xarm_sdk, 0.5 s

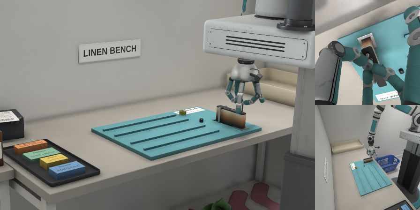R 348 -362 106, 0 0 -100, 100 3 0, 13, tips 0 -14 133, 89 -29 145, 9 12 133, -8 12 132, -95 -31 143. Camera -512 1264 596, 59 -77 -27, -79 -61 3
arm.set_servo_cartesian([348.1, -361.6, 105.8, -180.0, -0.3, 91.7])
arm.set_gripper_position(68)
arm.move_thumb(0.0, -13.9, 132.7)
arm.move_index(88.8, -28.9, 145.1)
arm.move_middle(8.8, 12.0, 132.5)
arm.move_ring(-8.0, 11.8, 132.3)
arm.move_little(-95.0, -30.8, 143.2)

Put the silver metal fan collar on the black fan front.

arm.set_servo_cartesian([347.2, -360.9, 102.6, -180.0, -0.3, 91.7])
arm.set_gripper_position(0)
arm.move_thumb(0.0, -9.9, 130.3)
arm.move_index(88.9, -28.8, 145.0)
arm.move_middle(6.5, 8.4, 129.9)
arm.move_ring(-5.5, 9.4, 130.3)
arm.move_little(-99.4, -32.1, 140.0)
